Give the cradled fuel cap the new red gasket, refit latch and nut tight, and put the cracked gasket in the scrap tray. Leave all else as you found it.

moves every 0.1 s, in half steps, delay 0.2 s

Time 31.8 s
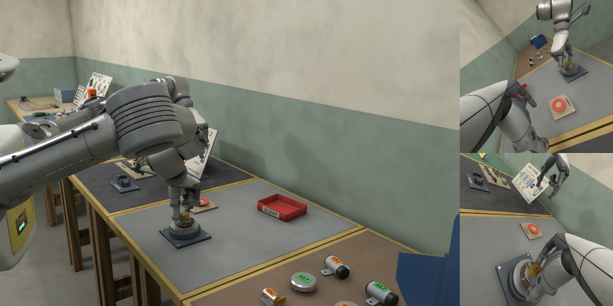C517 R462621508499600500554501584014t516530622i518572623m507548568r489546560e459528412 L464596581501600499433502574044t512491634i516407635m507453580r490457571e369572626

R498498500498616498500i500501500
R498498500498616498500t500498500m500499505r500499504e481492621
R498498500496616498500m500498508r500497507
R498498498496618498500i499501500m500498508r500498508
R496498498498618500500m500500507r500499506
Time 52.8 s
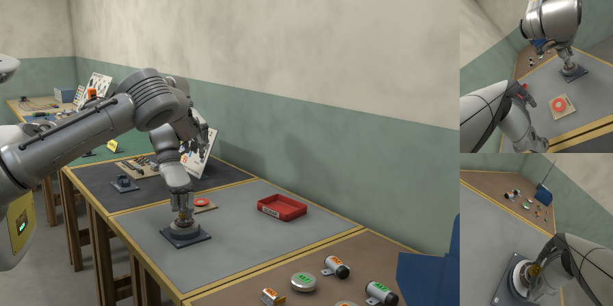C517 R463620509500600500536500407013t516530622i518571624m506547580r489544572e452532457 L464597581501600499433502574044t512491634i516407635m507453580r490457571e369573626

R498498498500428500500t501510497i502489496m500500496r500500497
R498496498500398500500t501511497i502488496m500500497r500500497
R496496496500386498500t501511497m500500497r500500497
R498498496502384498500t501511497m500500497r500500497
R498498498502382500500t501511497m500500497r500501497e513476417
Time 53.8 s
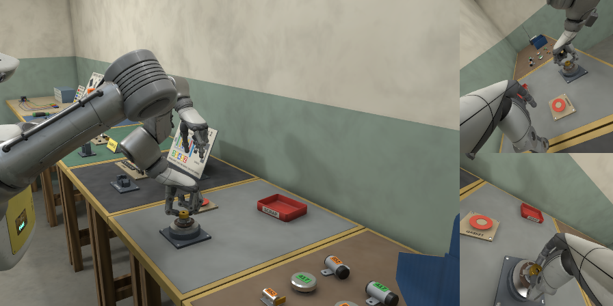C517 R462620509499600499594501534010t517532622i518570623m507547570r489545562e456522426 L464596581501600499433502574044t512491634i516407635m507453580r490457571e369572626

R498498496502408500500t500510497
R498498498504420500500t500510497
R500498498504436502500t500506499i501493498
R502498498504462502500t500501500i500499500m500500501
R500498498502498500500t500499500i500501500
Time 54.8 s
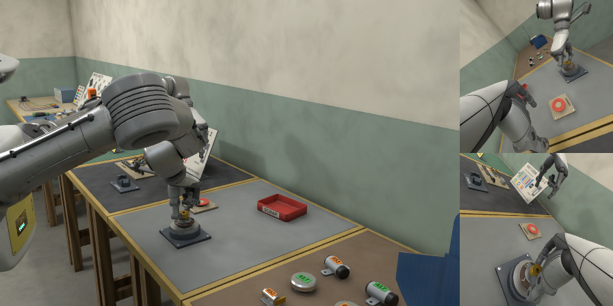C517 R462620508499600500554501584014t516530622i518572624m507548568r489546560e457525413 L464596581501600499433502574044t512491634i516407635m507453580r490457571e369572626

R498496500498616498500t500498500i500503499
R498498500498616498500m500499504r500498504e479492620
R498498498496618498500m500498507r500497507
R498498498496616498500m500498508r500497507
R496500498498616500500m500500507r500499506
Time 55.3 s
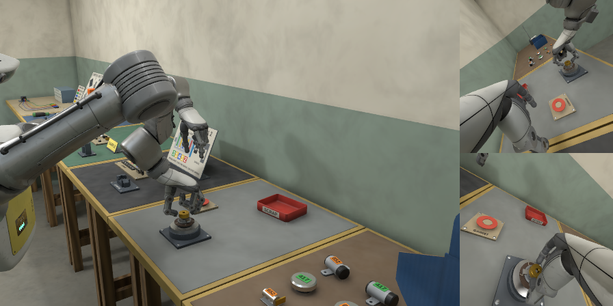C517 R462620509499600501600501502019t516527622i517576623m507548571r489545563e452521439 L464596581501600499433502574044t512491634i516407635m507453580r490457571e369572626

R496500498498616500500t500502500i500498500m500501505r500500505
R496500498498616500500t501505500i500496500e497542564
R496498498498600502500
R498498498498556502500t501504500i501496500
Ri500496500
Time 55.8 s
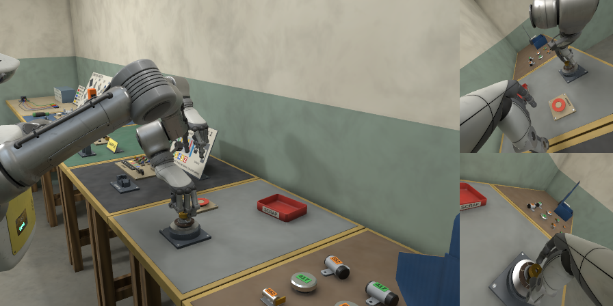C517 R462620509500600501553500415014t516530622i518573623m507547580r489543572e451530456 L464596581501600499433502574044t512491634i516407635m507453580r490457571e369572626

R498500498500502500500t500503499i500498499r500500499
Rt501507498i501494498m500500497r500500497
Rt501512497i502490496
R498498498t501511497m500500496r500500497
R498498498500496500500t501511497i502489496m500500497r500500497
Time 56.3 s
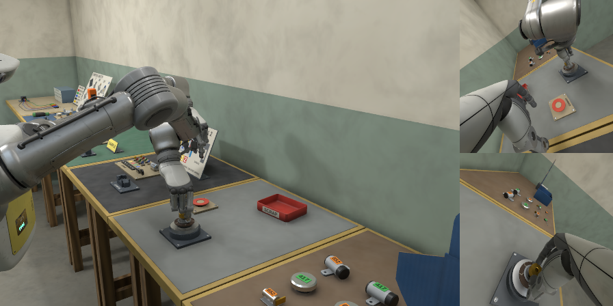C517 R462620509500600500539500408011t517532622i518571623m507547578r489543570e451531457 L464596581501600499433502574044t512491634i516407635m507453580r490457571e369572626

R498498496500464500500t501511497m500500497r500500497
R498498496502420500500t501511497m500500497r500500497
R498498496502392500500t501511497i501489496m500500497r500501497
R500498496500386498500e502462444
R500498498500386498500t501511497m500500497r500501497
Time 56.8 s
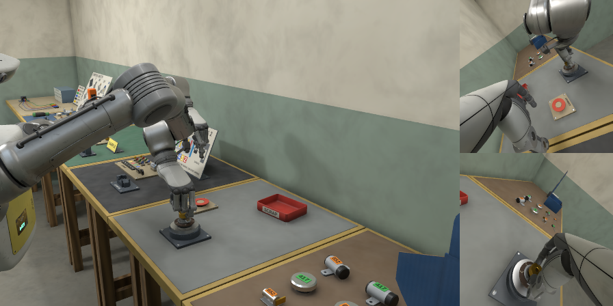C517 R462620509499600500570501429010t517533622i518571623m507547573r489543565e451526451 L464596581501600499433502574044t512491634i516407635m507453580r490457571e369572626

R500498498500386500500
R500498498502384502500t501511497m500500497r500501498
R500498498502386500500t501511497m500501498e522506388
R498498498502386500500
R498500498502390502500t501512497m500501499r500502499e517524397
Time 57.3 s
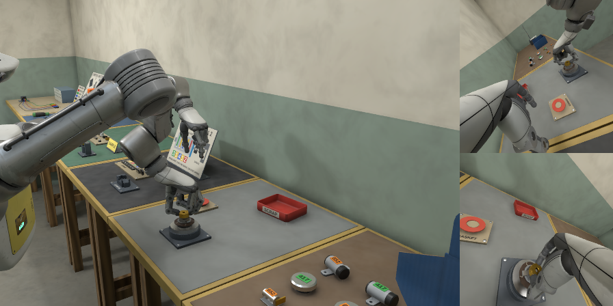C517 R462620508499600499597501524010t517533622i518570623m507547569r489545561e455522429 L464596581501600499433502574044t512491634i516407635m507453580r490457571e369572626

R498500498502400502500t501511497e511522419
R498498498504414502500t501511497
R498498500504424502500t501511497i502490497
R502500500504444502500t501505499i501495499
R502500498504470500500t500500499i500499500
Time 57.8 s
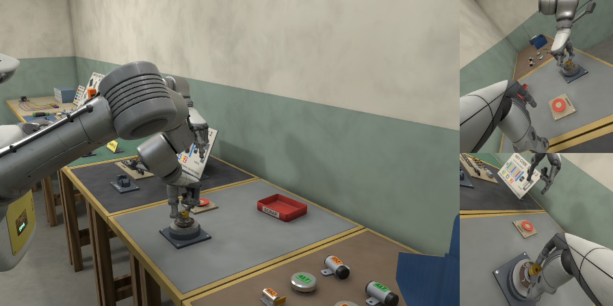C517 R462620508500600499543501590011t517533622i518571623m507549568r489547560e459529408 L464596581501600499433502574044t512491634i516407635m507453580r490457571e369573626

R498500500502508502500t500499500i500501500
R496500500500544502500m500499503r500499503e484452538
R496498500498566500500t500505500i500495499m500498512r500497510
R498498498498572500500t501510498i501490497m500499508r500497507
R500498498500560500500t501513496i502488495m500500501r500499500
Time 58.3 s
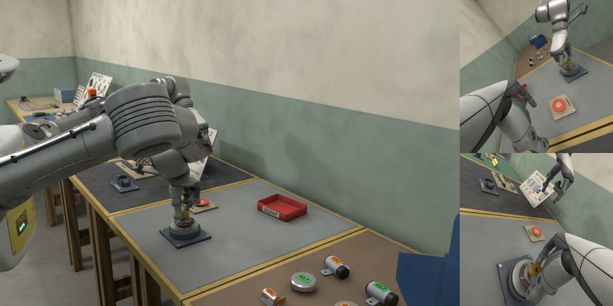C517 R462620508499600500543500591013t516531622i518572623m507548570r489546562e457526411 L464596581501600499433502574044t512491634i516407635m507453580r490457571e369572626

R502498498500538498500t501512496r500500497
R500498498500516498500t501513496i502488496m500500497r500500497
R498498498500502498500t501513496m500500497r500501497
R498498498500480500500t501512496m500500497
R498498498500454500500t501512496m500500497r500501497
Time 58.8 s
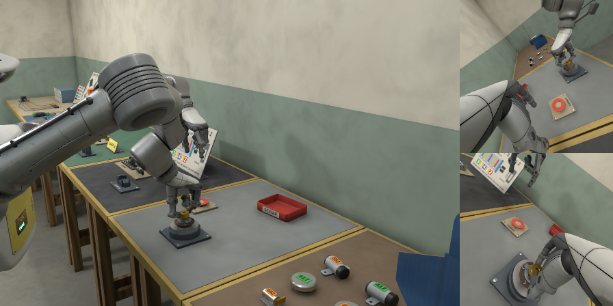C517 R462620508499600500571500570010t517532622i518570623m507547573r489544565e456522418 L464596581501600499433502574044t512491634i516407635m507453580r490457571e369572626

R498498498500438500500t501512496m500501497r500501498
R498498498500432500500t501512496r500501498
R500496500502448500500t501512497i502488495m500501498r500501499
R500494500502474500500t501512497
R500494498t501512497
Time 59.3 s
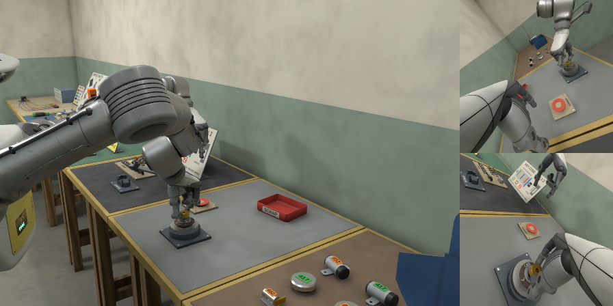C517 R462620508500600499535501594011t517532622i518570624m507548568r489546560e459530407 L464596581501600499433502574044t512491634i516407635m507453580r490457571e369572626

R500494500t501512496
Rt501512496i502489495
Rt501511497i502490496
R498496498t501510497
Rt501510497
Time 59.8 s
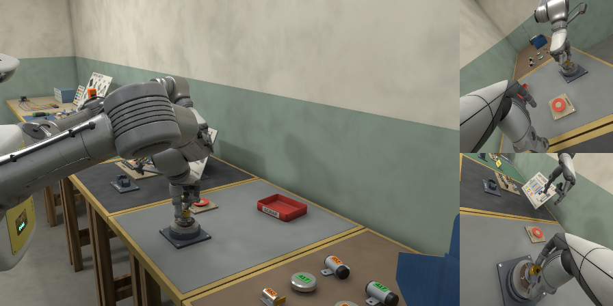C517 R463619509500600500529500596010t517533622i518570624m507548567r489546560e459532406 L464596581501600499433502574044t512491634i516407635m507453580r490457571e369572626

Rt500510497i501491496
R498498498t500509497
R498500498t500509497
R498502498t501509497
Rt501510497
R498502498t501512497i502489496
R498502498t501512496
Rt501512496i502489495
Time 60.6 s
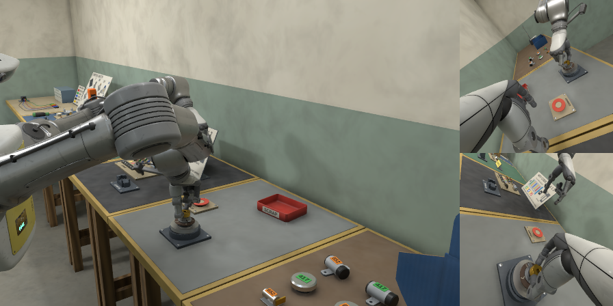C517 R462619508500600500529500596011t517532622i518570624m507548567r489546560e460532406 L464596581501600499433502574044t512491634i516407635m507453580r490457571e369572626

Rt501512496
Rt501512497
Rt501512497
Rt501512497i502489496
R500502498502498500500t500506498i501495498
R500502498502494500500t500500499i500500501
R498502498500512500500t500499500i500501500e494482517
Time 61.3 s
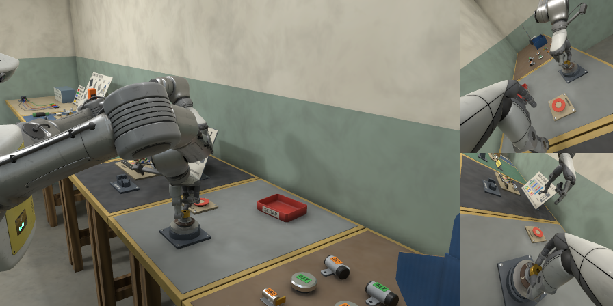C517 R462619508500600500529500596011t517532622i518570623m507548567r489546560e460532406 L464596581501600499433502574044t512491634i516407635m507453580r490457571e369572626

R498502498498542502500
R496500498498564500500t500499500i500501499e480452550
R498498498500578500500t500499500i500501500e493482549
R500496498500598498500t499496500i499503500
R500496498500610498500i499503500
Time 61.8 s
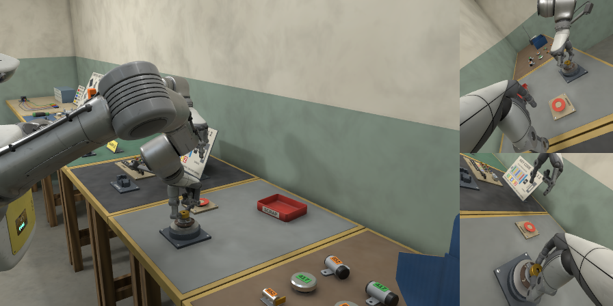C517 R462620508499600500562501578014t516530622i518572623m507548567r489546560e457525414 L464597581501600499433502574044t512491634i516407635m507453580r490457571e369573626

R496496500498616498500m500500501r500500501
R496498500498616498500m500499506r500498505
R496498498496616498500m500498508r500497507e479504612
R496500498496616500500m500498508r500498507
R496500498498616500500m500500506r500499506
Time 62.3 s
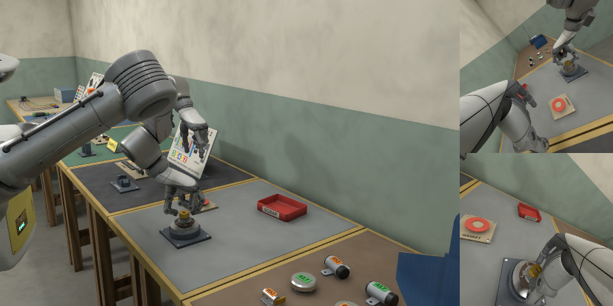C517 R463620509500600501599500489019t516526622i517575624m507547573r489544565e453522440 L464596581501600499433502574044t512491634i516407635m507453580r490457571e369572626

R496500498498616502500t500503500i500497500m500501505r500500504
R496500498498616502500t501505500i501495500e499544560
R494500497498598502500
R494500497498560502500t501504500i501496500
R496500498500524502500t500502500i500497499
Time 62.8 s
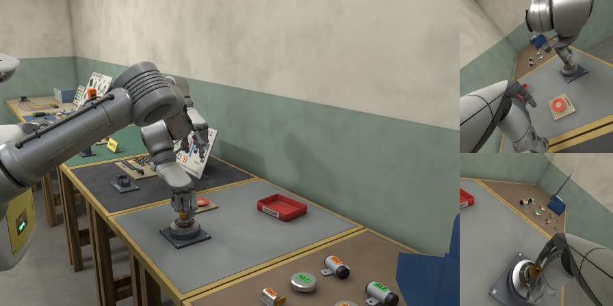C517 R463620509500600500545500411013t516530622i518572624m507547580r489544571e451530456 L464596581501600499433502574044t512491634i516407635m507453580r490457571e369572626

R498498498500502500500t500506498i501493497m500500497r500500497
R498498498500476500500t500510497i501489495
R498498498500434500500t500510497m500500496r500500497
R498498498502400500500t501511497i502489496m500500497r500500497
R498496498502386500500t501510497m500500497r500500497e500460448
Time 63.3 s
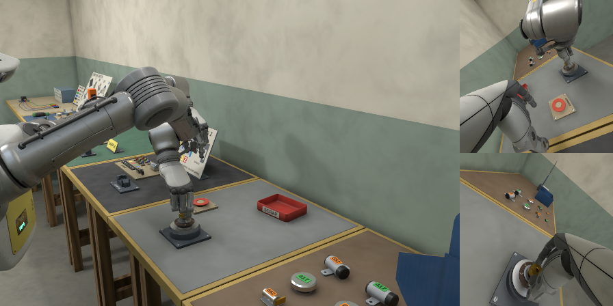C517 R462620509500600500554500416011t517532621i518570623m507547577r489544568e451529455 L464596581501600499433502574044t512491634i516407635m507453580r490457571e369572626

R496498496500384500500t501510497m500500497r500501497
R495498493500384500500t501510497m500500497r500501497
R497498494502384500500t501510498m500500497r500501497
R499500492502384500500t500510498m500500497r500501497e520498394
R501502490502384500500t500509498m500500497
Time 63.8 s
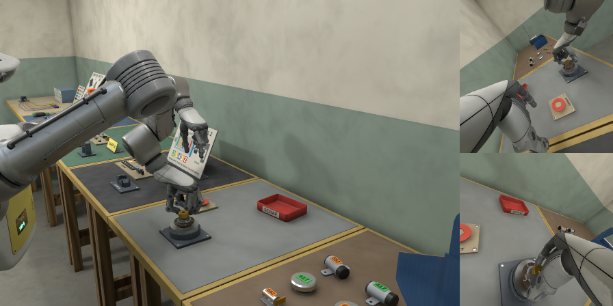C517 R462619510499600500600501502009t517533621i518569623m507547572r489545563e453522437 L464596581501600498433502574044t512491634i516407635m507453580r490457571e369572626

R501504488500384500500t500508498m500501497r500501498
R503506488502392500500t500506499r500501499e517526403
R507506491502406500500t499504501i500496500e512526427
R504502496502420500500t499500502i499500502e519546438
R504500496502436500500t499498502i499503503
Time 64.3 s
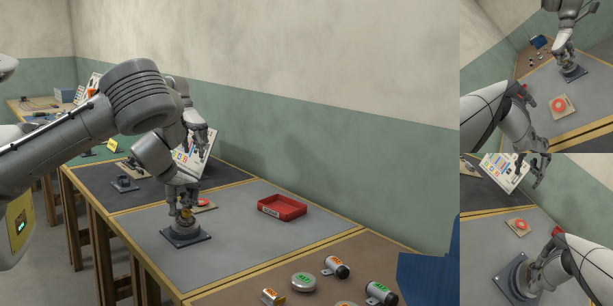C517 R462619509500600499555501584000t518541619i520560619m507548568r489546560e457525413 L464596580501600499433502574044t512491634i516407635m507453580r490457571e369573626

R506500497504464502500t498495502i499504503m500500501r500500501
R509500495t498491503i498508504m500499512r500497510
R504500496t498489503i498510504m500499511
Rt498489503i498511504
Rt499493501i499506501r500500503
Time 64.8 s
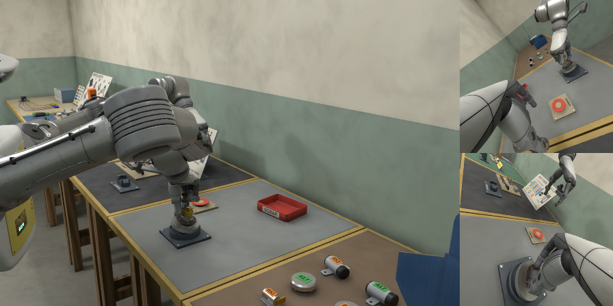C517 R462619509500600500528500596005t517535622i518567624m507547577r489543568e460533405 L464596581501600499433502574044t512491634i516407635m507453580r490457571e369573626

Ri500500499m500500501
Ri500498499m500500501
Rt500500499i500500499
R498498498500506500500t500497499i500505499
R498500498500512498500t500498499
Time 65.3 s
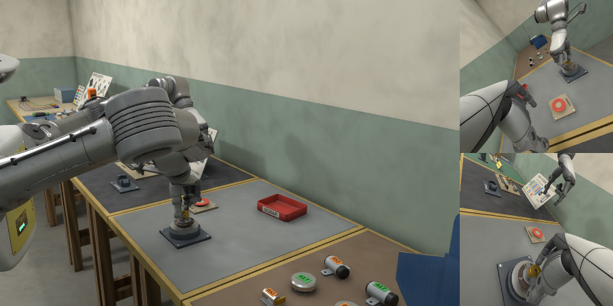C517 R462619509500600500528500596015t516528623i518571624m507547580r489543571e460533405 L464596581501600499433502574044t512491634i516407635m507453580r490457571e369572626

R498500498500520498500i500503500
R496502498500526500500
R496504498500530500500
R496504496500538500500
R496502496498562500500e497490544
